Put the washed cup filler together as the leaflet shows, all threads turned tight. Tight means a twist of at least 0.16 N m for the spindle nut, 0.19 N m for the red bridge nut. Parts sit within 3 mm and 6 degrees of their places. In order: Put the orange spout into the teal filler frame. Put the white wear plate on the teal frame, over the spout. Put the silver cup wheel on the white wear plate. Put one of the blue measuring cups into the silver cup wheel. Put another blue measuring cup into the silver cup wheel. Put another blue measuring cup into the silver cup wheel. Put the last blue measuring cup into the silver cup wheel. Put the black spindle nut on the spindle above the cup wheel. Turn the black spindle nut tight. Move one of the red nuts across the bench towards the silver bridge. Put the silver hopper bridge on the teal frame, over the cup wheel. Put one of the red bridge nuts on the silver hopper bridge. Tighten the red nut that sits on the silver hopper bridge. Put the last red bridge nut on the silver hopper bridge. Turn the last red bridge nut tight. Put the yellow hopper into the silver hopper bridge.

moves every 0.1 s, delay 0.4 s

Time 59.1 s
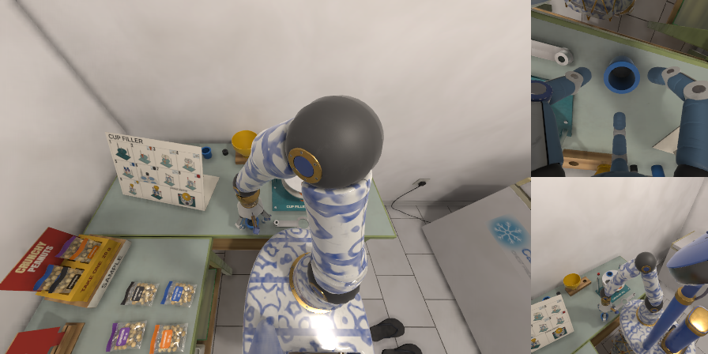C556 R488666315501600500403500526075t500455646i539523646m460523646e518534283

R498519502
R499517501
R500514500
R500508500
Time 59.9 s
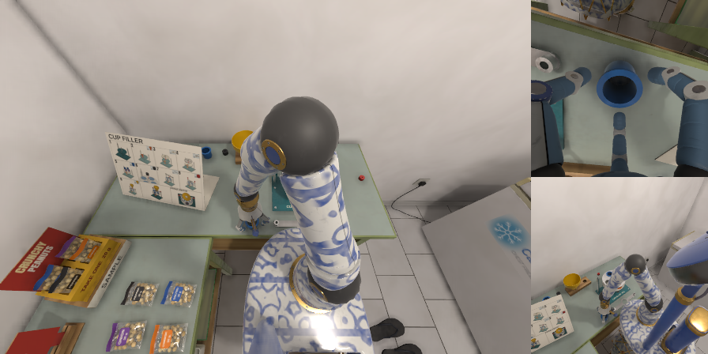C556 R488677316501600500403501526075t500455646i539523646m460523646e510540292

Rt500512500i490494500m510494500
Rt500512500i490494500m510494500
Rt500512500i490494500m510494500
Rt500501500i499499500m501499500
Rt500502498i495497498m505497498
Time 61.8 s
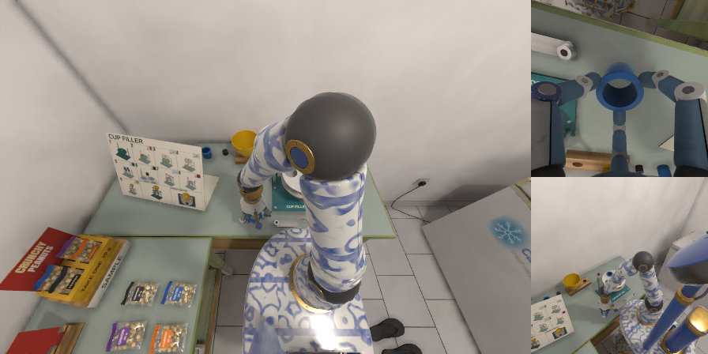C556 R493663322500600500405500530051t500467646i529517646m470517646e524533282

R530461530500515500500
R533467532500514499500
R534475534500512499500
R533489534500509499500
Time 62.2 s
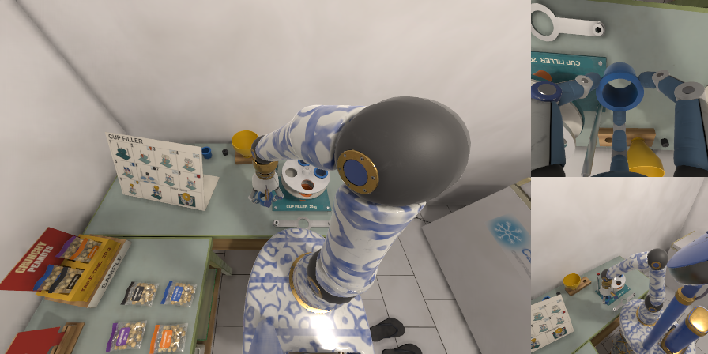C556 R504643333500600500412500548051t500467646i529517646m470517646e532530274

R530503530500506499500
R524508525500504500500
R518508518501502500500
R510505509
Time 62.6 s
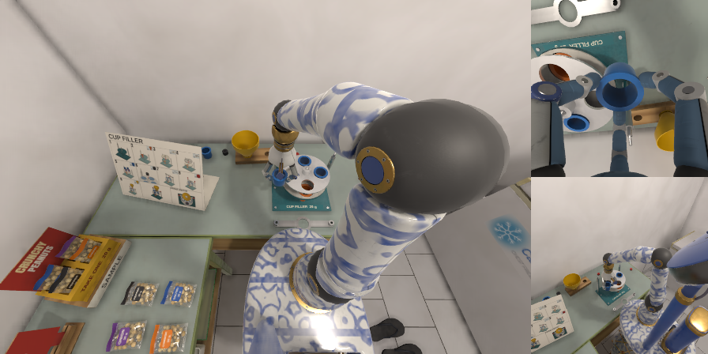C556 R519631347500600500423500564051t500467646i529517646m470517646e534531277

hold
hold
R500499500
R500500500
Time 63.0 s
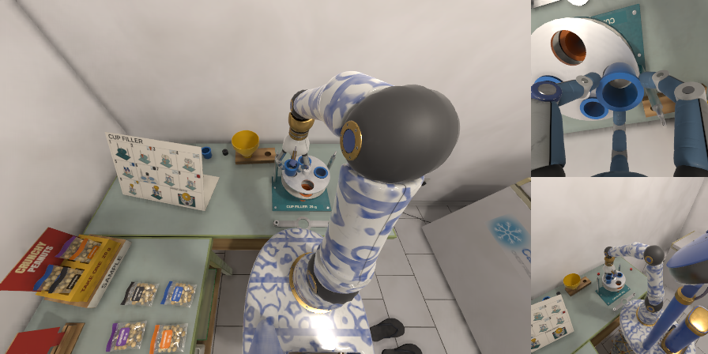C556 R529634356500600500427500568051t500467646i529517646m470517646e534532285

R500504500
R499508500
R499509501
R500508501i491494497m509494497
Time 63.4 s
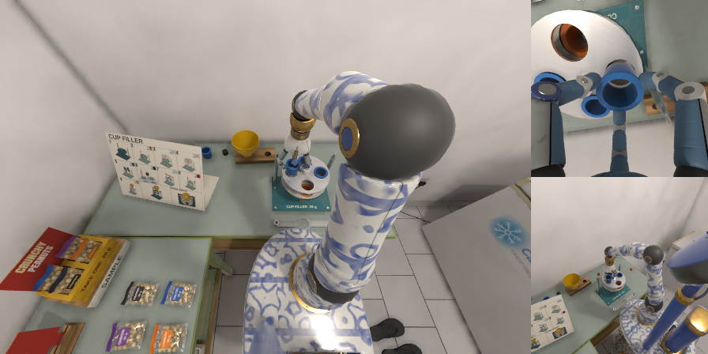C556 R529634357500600500426500568051t500467646i529517646m470517646e534532284

R500505500
hold
hold
hold
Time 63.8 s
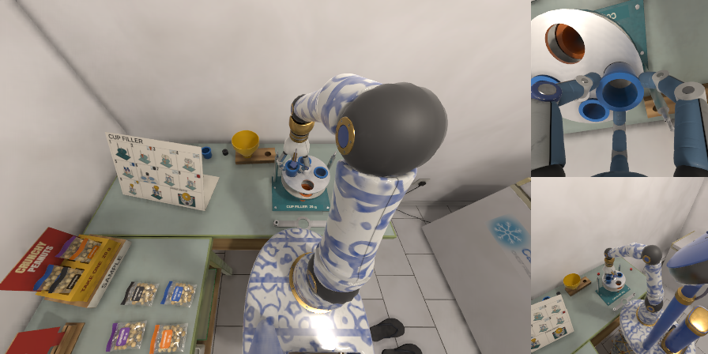C556 R529637357500600500426500568051t500467646i529517646m470517646e533533286

R501507499
R501514499
R500514499
R500511499t500506499i493495498m507496498
R500506499t500502500i498498500m502499500
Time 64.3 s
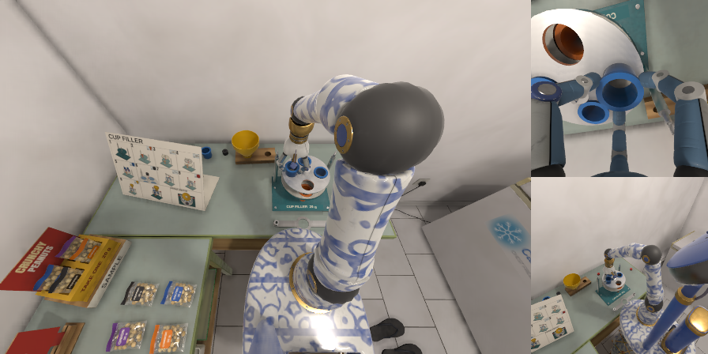C556 R529638357500600500426500568051t500467646i530517646m470517646e533533287

R500502500t500499500i501500500m499500500
Rt500499500i501501500m499501500
Rt500498500i501501500m498501500
Rt500498500i502501500m498501500
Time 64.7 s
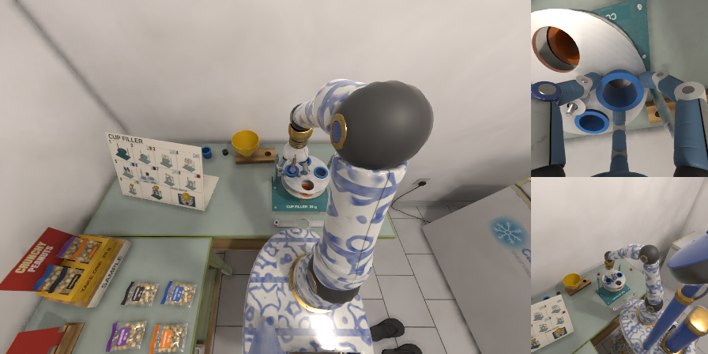C556 R529644356500600500426500568052t500466646i530517646m470517646e532534289

Rt500495500i504503500m496503500
Rt500495500i505503500
Rt500496500m497502500
Rt500497500
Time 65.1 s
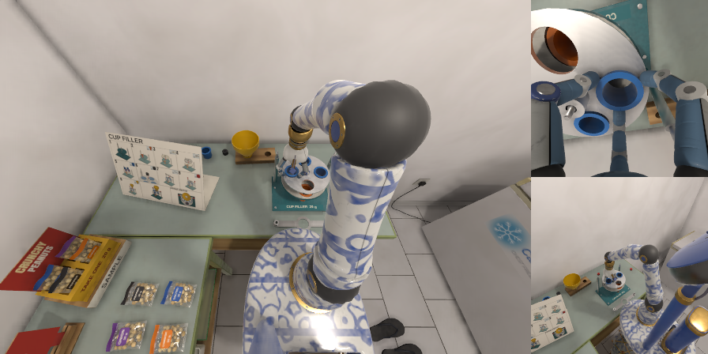C556 R529644356500600500426500568056t500464646i532518647m468518646e532534290

hold
hold
hold
R500488498
R500475494t500497500i503502500m497502500
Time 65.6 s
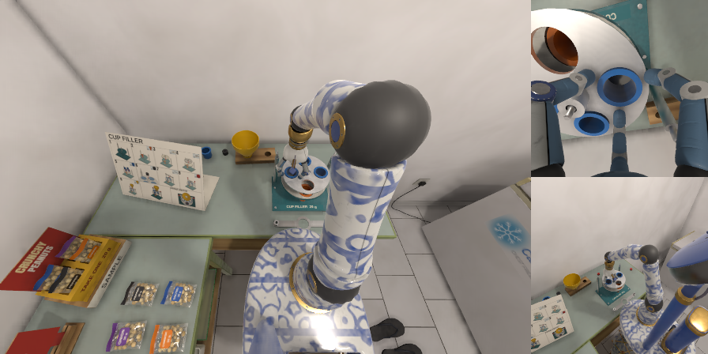C556 R529644356500600500426500568067t500458646i536521646m465520646e532534290

R502465482t500496500i504502500m496503500
R504460473i503502500
R504465473
R502475480i501501500
R501488490
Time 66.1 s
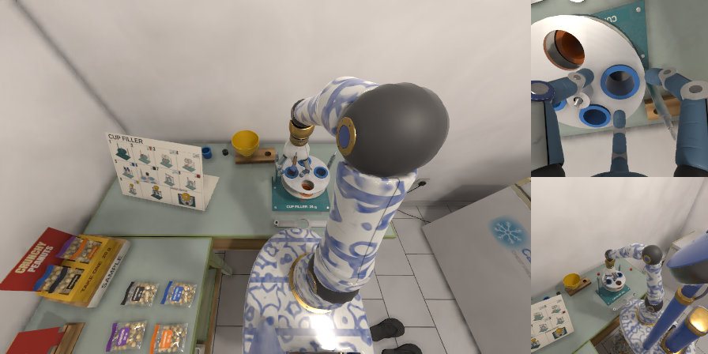C556 R529635353500600500426500568071t500456646i538522646m463522646e535531281

hold
R500500500
hold
B500500501
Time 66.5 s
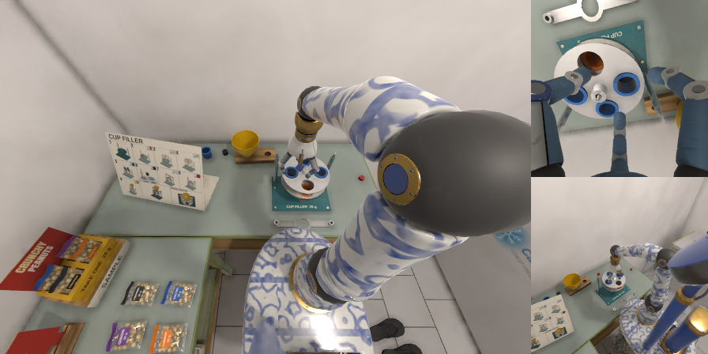C556 R530623344500600501426500568075t500454646i540523646m461523646e538529269

B500503510
B501508526
B502512542
B503516554
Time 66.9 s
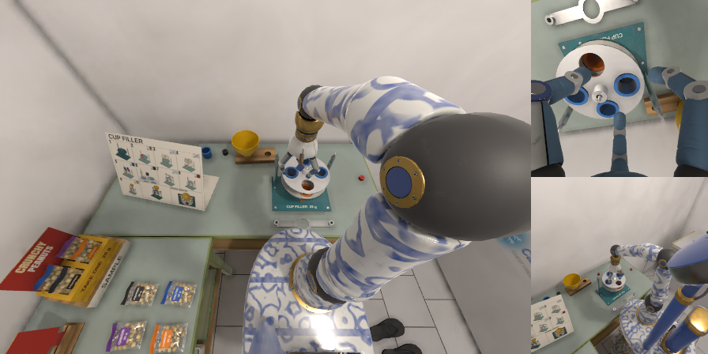C556 R530623344500600500427500568075t500454646i540523646m461523646e538529269

B503518561
B502518562
B502516555
B502512543
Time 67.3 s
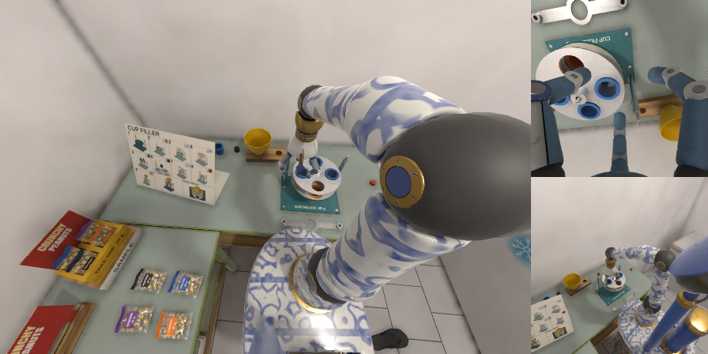C556 R530624344500600500426500568075t500454646i540523646m461523646e538529269

B501507527
B501503513
B506502513
B513503528
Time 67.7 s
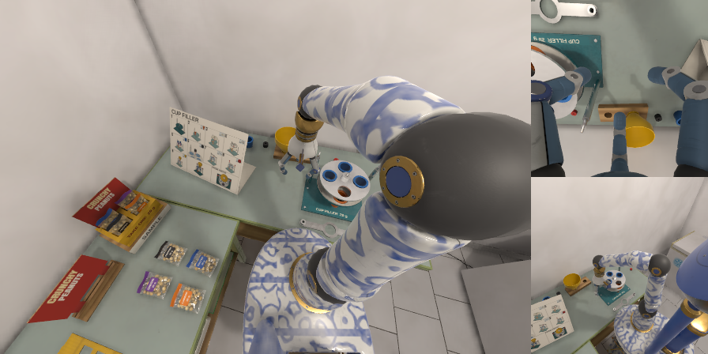C556 R530624344500600500427500568075t500454646i540523646m461523646e539529269

B521505545
B526507556
B528508561
B527508560
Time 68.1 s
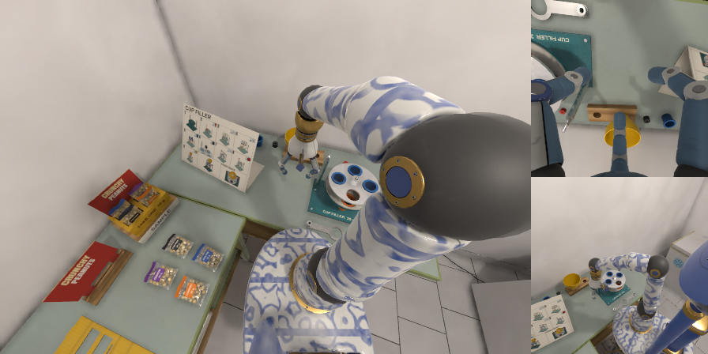C556 R530623344500600500427500568075t500454646i540523646m461523646e538529269

B524507552
B518505539
B509502522
hold
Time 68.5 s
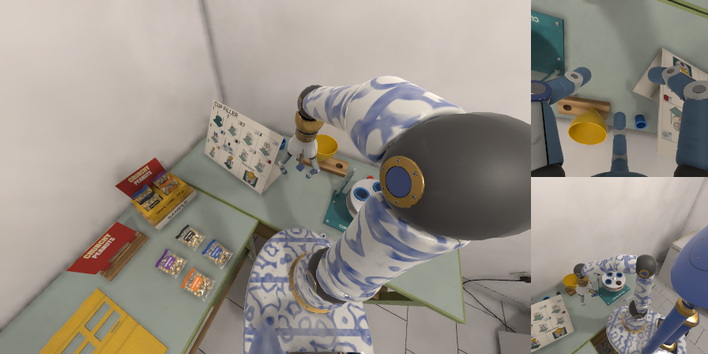C556 R530624344500600500427500568075t500454646i540523646m461523646e539529267

hold
hold
hold
hold
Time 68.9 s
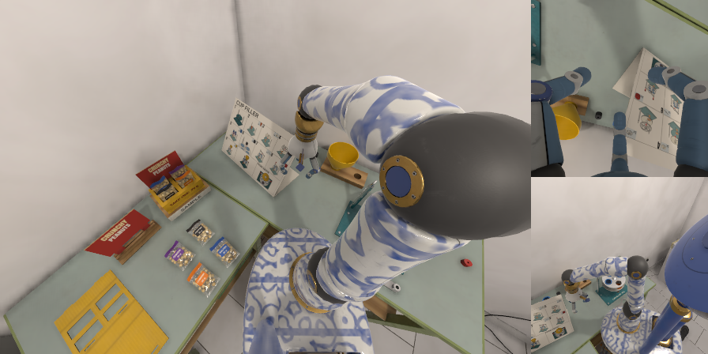C556 R530623344500600500427500568075t500454646i540523646m461523646e538529269

hold
R506492507
R514483515
R522473524500499500500
R528466532
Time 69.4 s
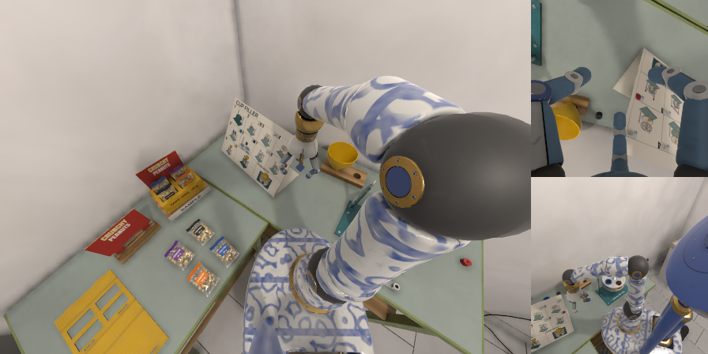C556 R530623344500600500427500568075t500454646i540523646m461523646e538529269

R530467539501499500500
R529474545501498500500
R523490551
R516509556501499499500
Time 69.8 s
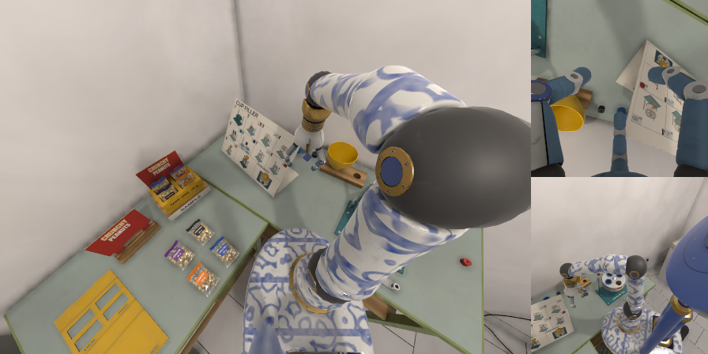C556 R537614352500600500426500567075t500454646i540523646m461523646e538530274

R509524556502498499500
R503534553502498500500
R499540550502498500500
R496544548
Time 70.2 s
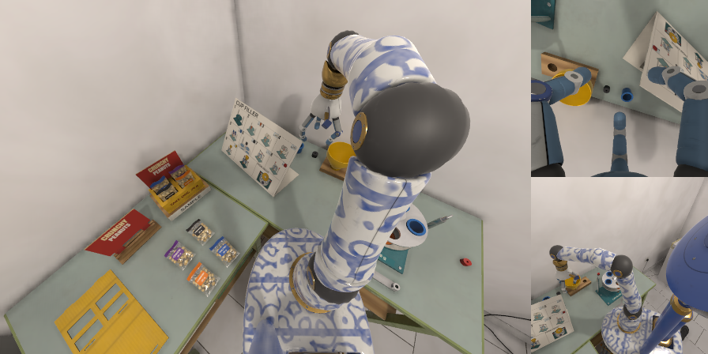C556 R549607375500600500424500566075t500454646i540523646m461523646e537536295

R494546546502499500500
R495548544502498500500
R496549542
R495551539502499500500
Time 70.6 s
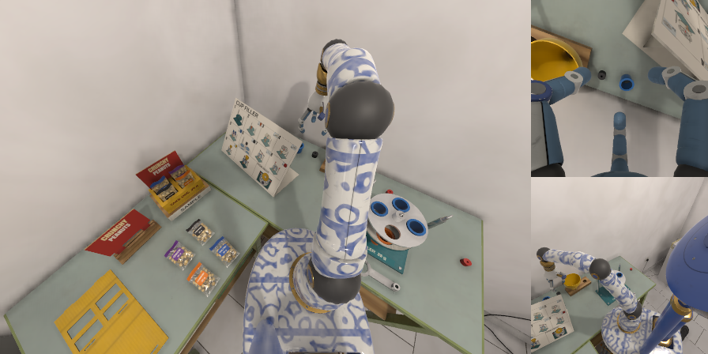C556 R550621395500600501423500563075t500454646i540523646m461523646e537550316

R495553534502499500500
R496553528502499500500
R498545519
R499533510
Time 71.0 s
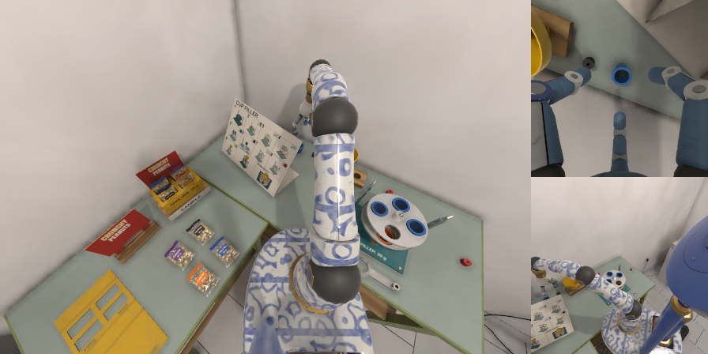C556 R547645415501600502421499561075t500454646i540523646m461523646e538571334

R499517504
R499505501
hold
R500500500
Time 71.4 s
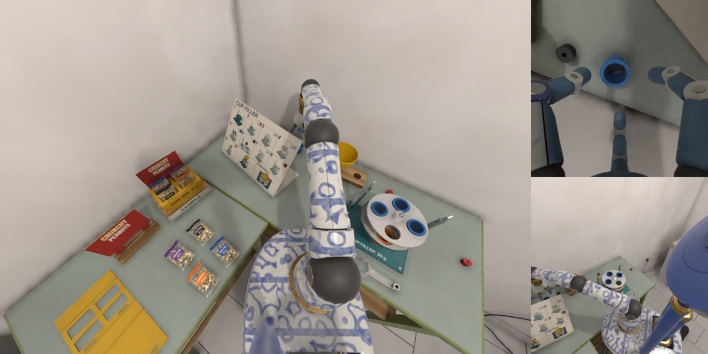C556 R547663423501600503420499561075t500454646i540523646m461523646e539589341

R501502500
R503508501501499500500
R506515502
R506519502501500500500
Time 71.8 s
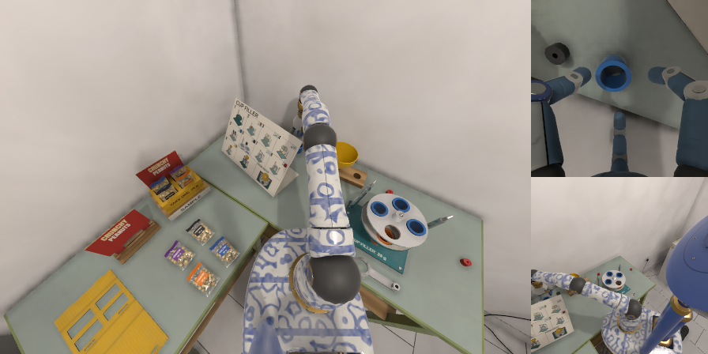C556 R546665424501600504420498561075t500454646i540523646m461523646e539590342

R505520502
R503519501
R501515501
R500509500
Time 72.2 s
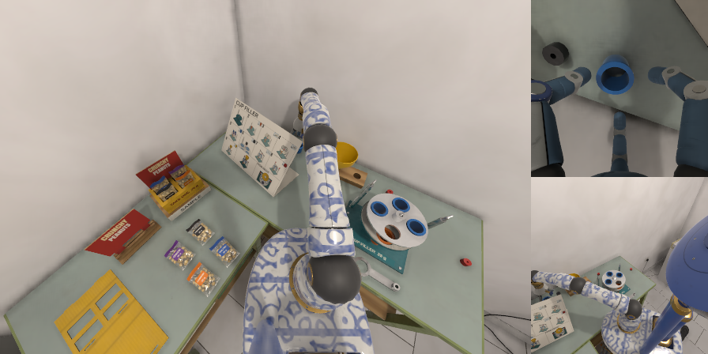C556 R548670425501600504420498560075t500454646i540523646m461523646e540592342

hold
hold
Rt500503500i498499500m502498500
Rt500508500i493496500m507496500
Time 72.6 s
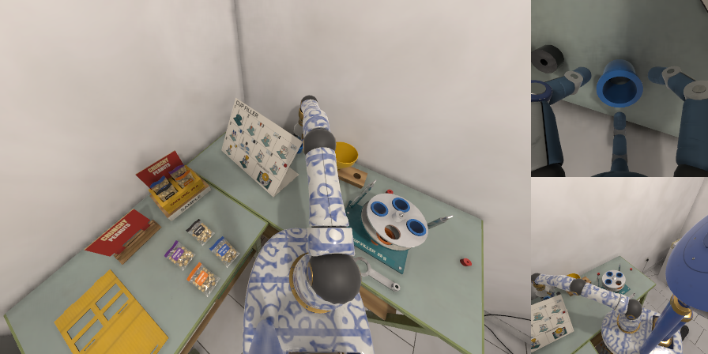C556 R549678425501600505420498560075t500454646i540523646m461523646e541596343

Rt500512500i490494500m510494500
Rt500512500i490494500m510494500
Rt500512500i490494500m510494500
Rt500501500i498499500m501499500
Rt500503498i494497498m505497498
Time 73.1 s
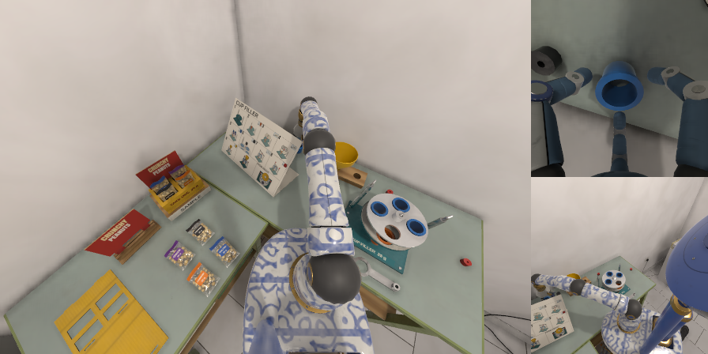C556 R549678425501600505420497560063t500461646i535520647m466520646e541596343

Rt500506497i490494496m509494496
Rt500508497i489494496m511494496
hold
Rm510495497
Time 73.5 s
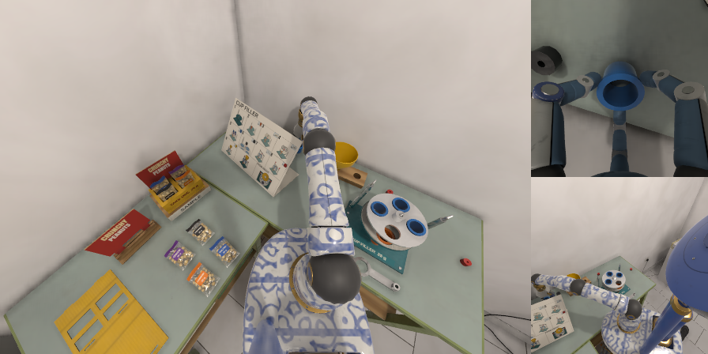C556 R549678425501600505420497560054t500466647i531518647m469518647e541596343

hold
hold
R500493499
R500488499
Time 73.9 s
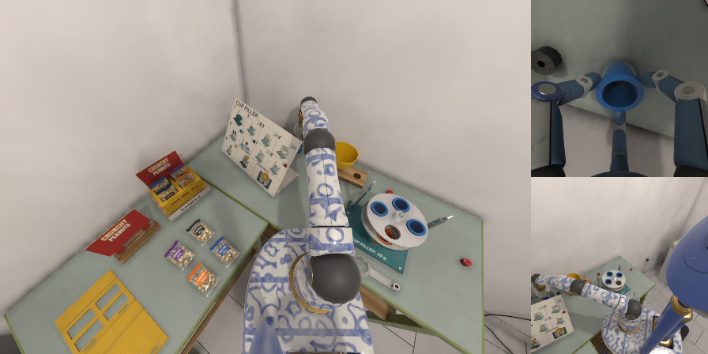C556 R549678425501600505420497560051t500467646i530517646m470517646e541596343

R500490500
hold
hold
hold
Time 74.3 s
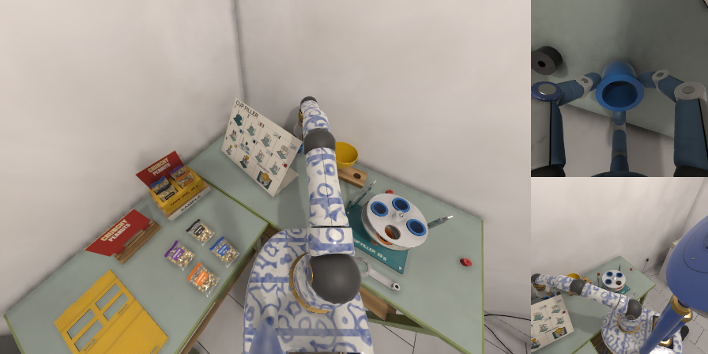C556 R549676425501600505420497560051t500467646i530517646m470517646e540594343

R501489497500501500500
R503476493501503500500
R507464483501506500500
R512458473500509500500e494447478
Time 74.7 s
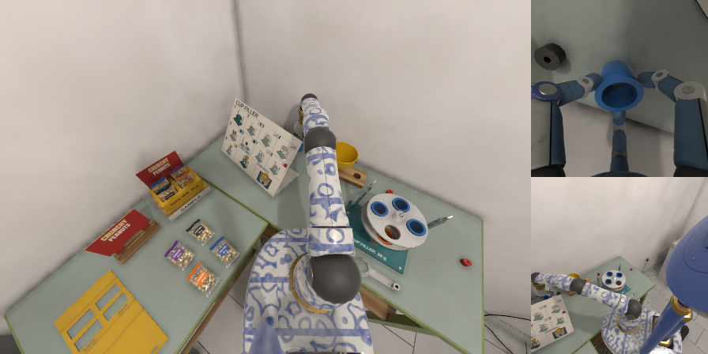C556 R549674425501600505420497560050t500468645i529516646m471517646e540594343

R516457464500512499500e494444472
R518460458500513499500e497446467
R520464454500514500500t500505499i490497497
R522466452500516500500
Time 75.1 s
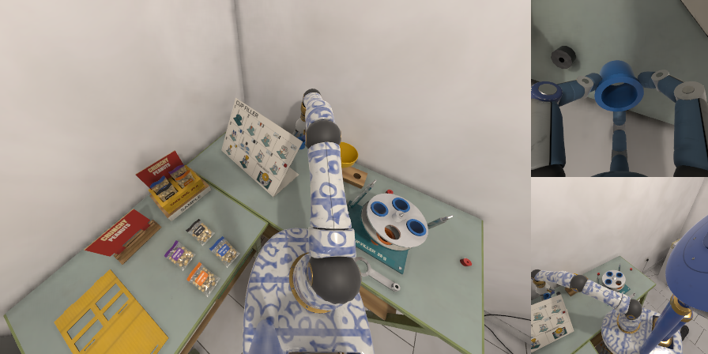C556 R551663420501600506424497565050t500468645i529516646m471517646e539576336

R522469451499517499500
R522471451499517499500
R523472450500518500500t500507499i492496498m511494497
R523473449500519500500
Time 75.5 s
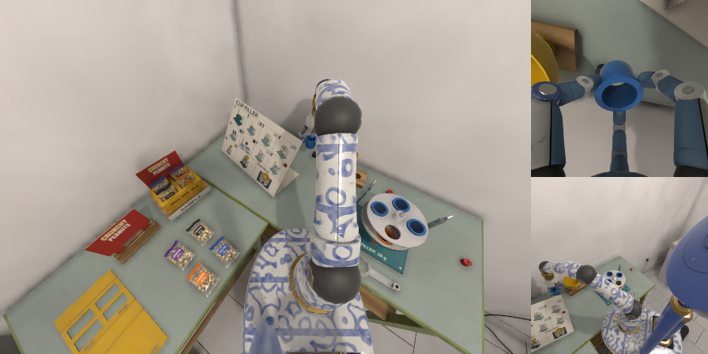C556 R560646401503600508439495579050t500468645i529516646m470517646e539553320

R523475448500520500500
R524476448501520500500
R524477448501519499500
R524479447501519499500i491496498m510492497
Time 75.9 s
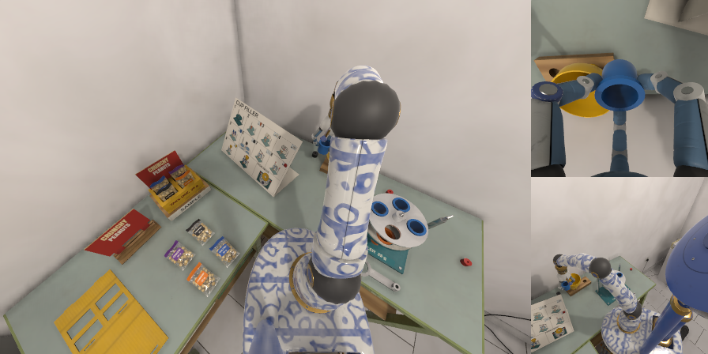C556 R569633380505600508462494592047t500469646i527516645m472517646e539539301

R525482447501520500500
R526484447500519500500
R526486446501518500500
R525490445501518500500
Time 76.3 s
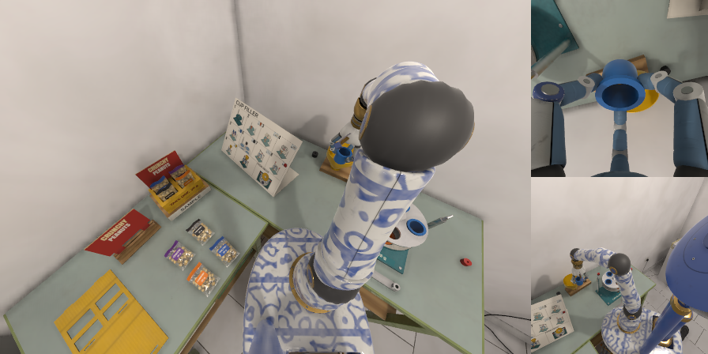C556 R580623357508599509491491599047t500469646i527516645m472517646e542531279

R526496444501518500500
R527501445501517500500
R526508445501515500500e499504465
R525516447501514500500
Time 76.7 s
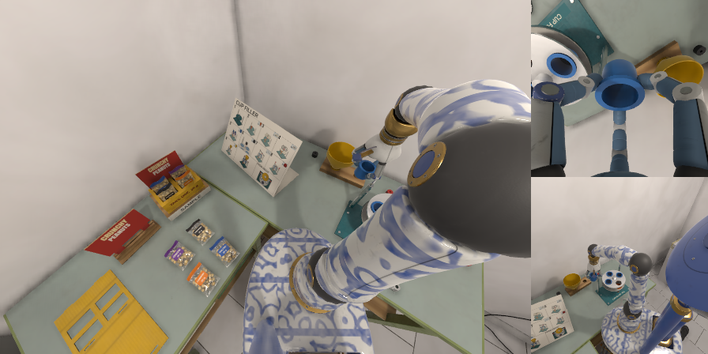C556 R590617333510599510519488598047t500469646i527516646m472516646e544529258

R522526454501513499500
R518533463500511499500
R512532477500508500500
R506526490500505500500
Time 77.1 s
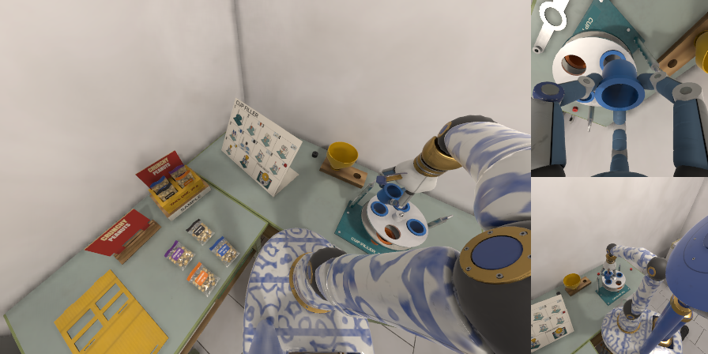C556 R601619309512599511541485590047t500469646i527516646m472516646e544531243

R502515496
hold
hold
hold
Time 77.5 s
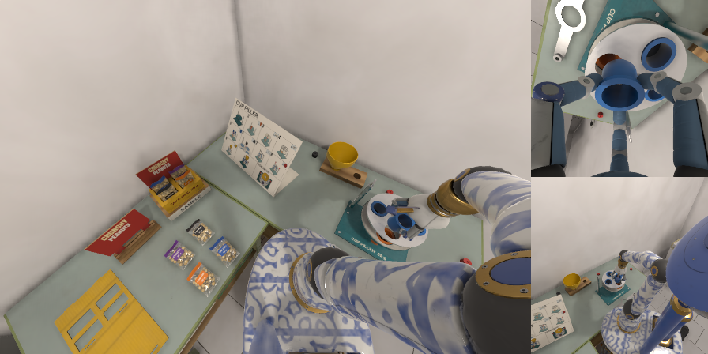C556 R608632295513599511554484583047t500469646i527516646m472516646e544530246

hold
Ri493496498m510492496
R501501500497500498500
R501502499493500495500
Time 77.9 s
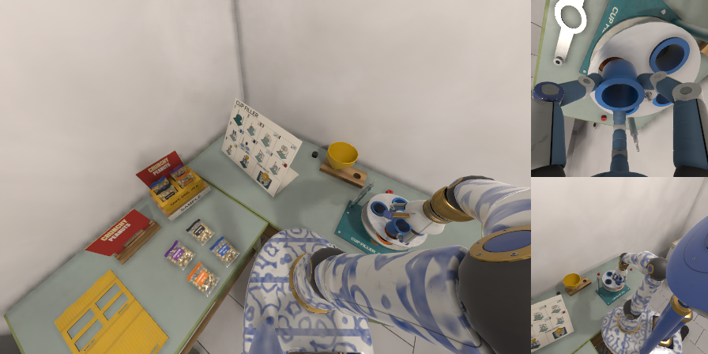C556 R608635295514599510554484582047t500469646i527516646m472516646e544530246

R501501499493500495500
hold
R501500500499500500500
hold
hold
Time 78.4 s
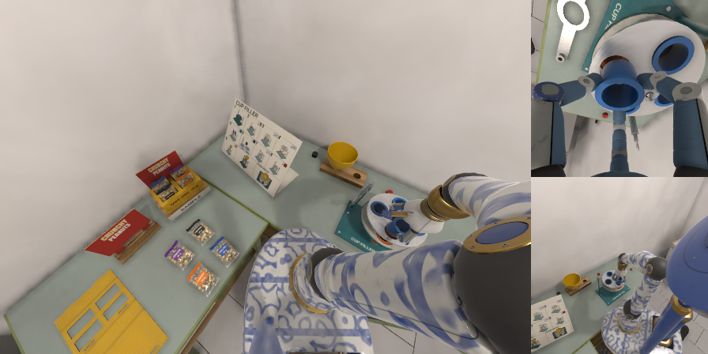C556 R608635294518598504554487583047t500469646i527516646m472516646e544530249

R499503500499500500500
R499507499498500500500
R499509500498500500500
R499508500
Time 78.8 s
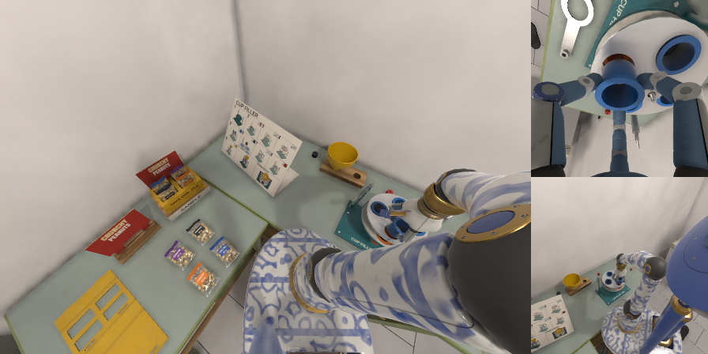C556 R609635294519598502554488584047t500469646i527516646m472516646e544529250

R500504500
hold
Rt499507498i494496499m511492496
hold
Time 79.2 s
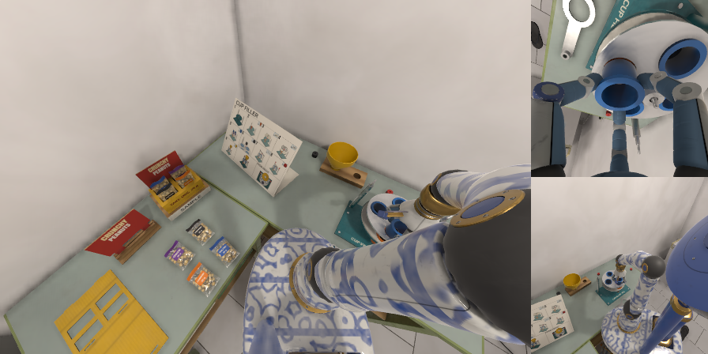C556 R608639294519598500554490584047t500469646i527516646m472516646e544529254

R500501500
R500504500
R499507500
R499508500
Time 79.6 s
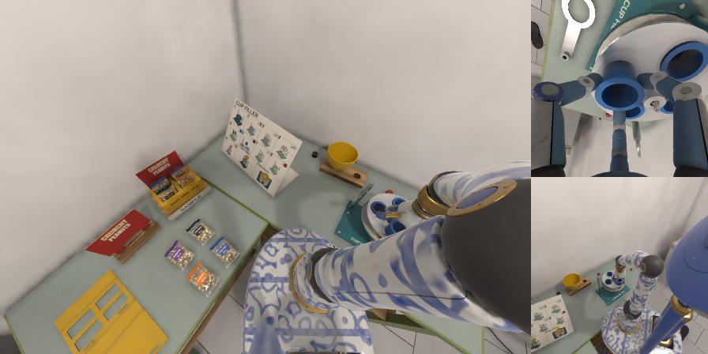C556 R608639294519598500554490584047t500469646i527516646m472516646e545529254

R500508500t500506498i495498498m508494497
Rt500502499i498499499m503498499
Rt500499500i501500500m499500500
Rt500499500i501501500m499500500
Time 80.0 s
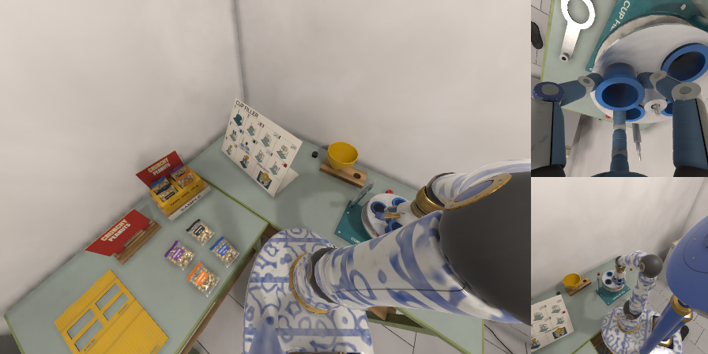C556 R608641294519598500554490584047t500469646i527516647m472516646e545529257

Rt500498500i502501500m498501500
R500500500t500498500i502501500m498501500
Rt500494500i505503500m495503500
Rt500492500i507504500m493504500
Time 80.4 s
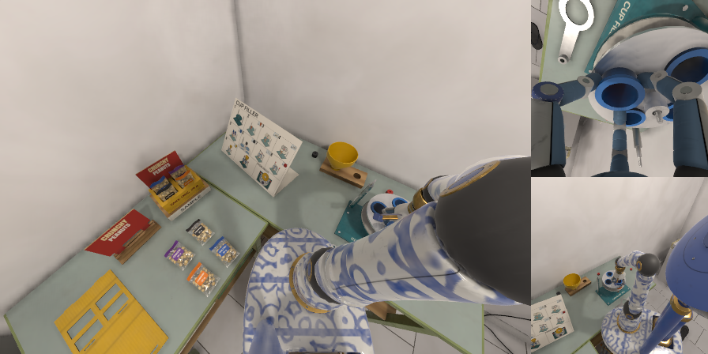C556 R608643294519598500554490584050t500468646i528516646m471517646e545529258

Rm495503500
hold
hold
hold
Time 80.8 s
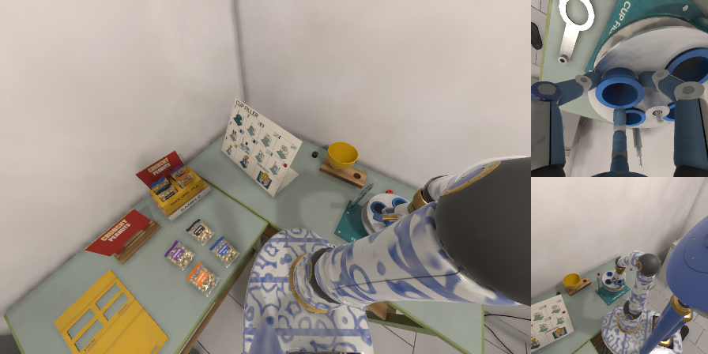C556 R608643294519598500554490584058t500463646i532518647m468519646e545529258

R499489503
R496478508t500502500i498499500m502499500
R488474521t500508500i493496500m507496500
R480474536500500501500t500501500i498499500m501499500
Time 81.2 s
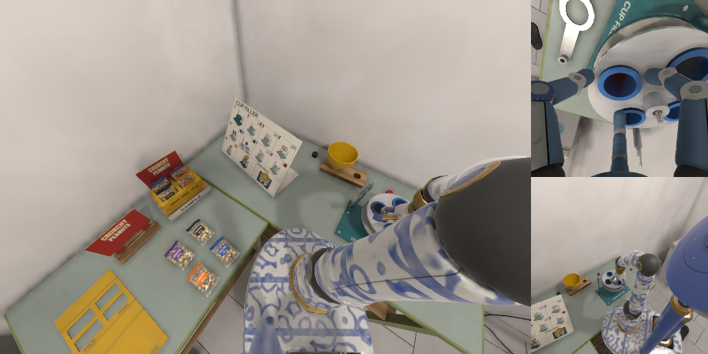C556 R608643294518598500554490584067t500458646i536521646m464521646e545529258

R474478547500499502500t500504499i494497499m506496499
R472483552500499502500t500503500i497499500m502498500
R471486554500499502500i496498500m503498500
R470489555500498503500t500503501i497498501m503498501
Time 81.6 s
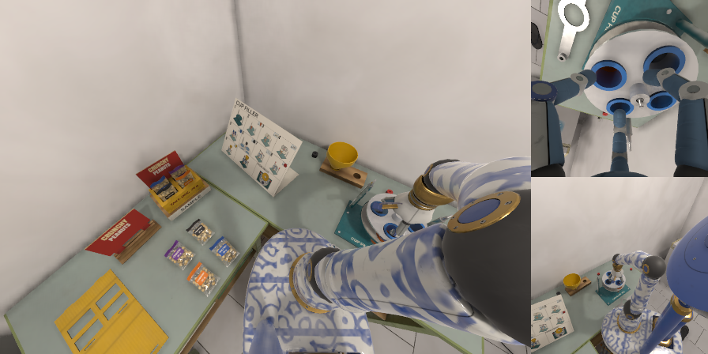C556 R603632303518598500554490584058t500463646i532518647m468519646e544529252

R470491555500498503500t500504500i497498500
R471493556500498503500i496498499m504498499
R473496557500498504500t500502500i499499500m501499500
R475498558501498504500t500502499i497498499m503498499
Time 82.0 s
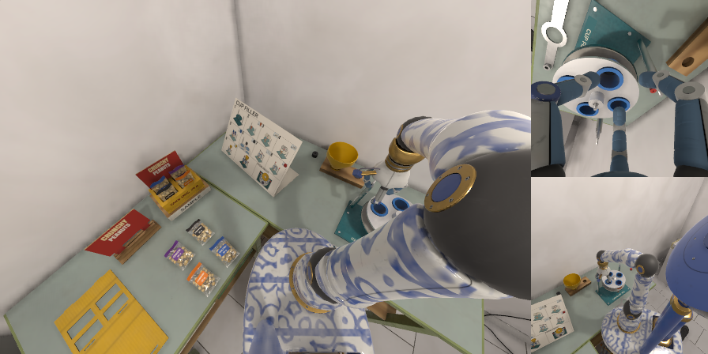C556 R591626327516599499552492585052t500466646i529517646m470517646e543529263

R478501559501497504500t500505499i493496498m507496498
R480504559501497503500t500500501i500501500m500500501
R484509561501498503500t500499501
R489513562501498504500
